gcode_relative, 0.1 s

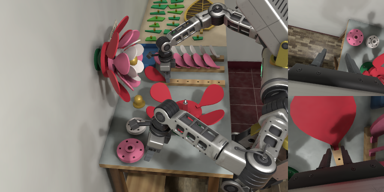R 536 -162 38, -5 0 -100, 13 -99 0, 31. L 459 412 212, 34 4 -94, 13 -99 0, 60. Base. Camera 209 1012 1086, 27 -67 -69, -95 -28 -10

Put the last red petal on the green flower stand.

T1 G91 G1 X0.1 Y-0.3 Z-0.5
